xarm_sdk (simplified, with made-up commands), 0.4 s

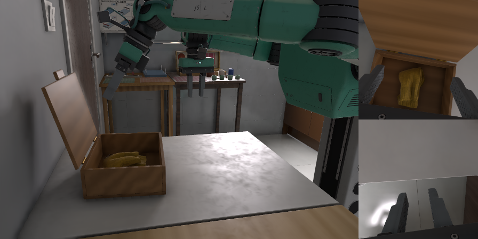R 539 -82 170, 0 -1 -100, 100 -1 0, 30. L 832 100 233, 50 -9 -86, -18 -98 0, 96. Base. Camera 866 763 361, -29 -91 -30, -95 30 1
right.set_servo_cartesian([538.7, -82.4, 169.7, -179.8, 0.4, 89.3])
right.set_gripper_position(232)
left.set_servo_cartesian([832.2, 100.2, 233.2, 180.0, -30.4, -10.4])
left.set_gripper_position(740)
base.move(0.0, 0.0, 0.0)

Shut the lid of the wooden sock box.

right.set_servo_cartesian([538.7, -82.2, 169.6, -179.9, 0.5, 89.4])
left.set_servo_cartesian([867.1, 94.2, 288.4, 179.1, -50.9, -10.1])
